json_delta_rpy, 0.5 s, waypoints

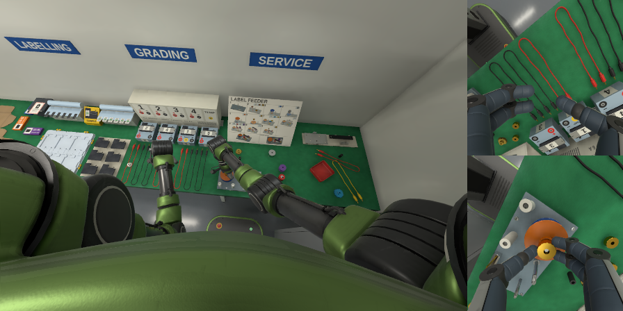R 409 77 85, 0 0 -100, 78 62 0, 19, tips 0 -18 145, 12 18 145, -12 18 146. L 425 380 168, 0 0 -100, 65 76 0, 28, tips 0 23 129, 12 -22 131, -12 -22 130. Base. Camera 94 8 1010, 42 4 -91, 10 -100 0

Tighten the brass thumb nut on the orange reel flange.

{"right": {"position": {"x": -0.4, "y": 0.6, "z": 1.1}, "rotation": {"roll": 0.1, "pitch": 0.0, "yaw": -71.7}, "grip": 0.03, "thumb": {"thumb_x": 0.0, "thumb_y": 10.0, "thumb_z": -3.0}, "index": {"index_x": 0.0, "index_y": -6.2, "index_z": -1.0}, "middle": {"middle_x": 0.0, "middle_y": -8.0, "middle_z": -2.0}}, "left": {"position": {"x": -0.1, "y": -0.4, "z": 0.2}, "rotation": {"roll": 0.0, "pitch": 0.1, "yaw": -0.1}, "thumb": {"thumb_x": 0.0, "thumb_y": 0.1, "thumb_z": -0.1}, "index": {"index_x": 0.0, "index_y": 0.4, "index_z": 0.0}, "middle": {"middle_x": 0.0, "middle_y": 0.7, "middle_z": -0.1}}}
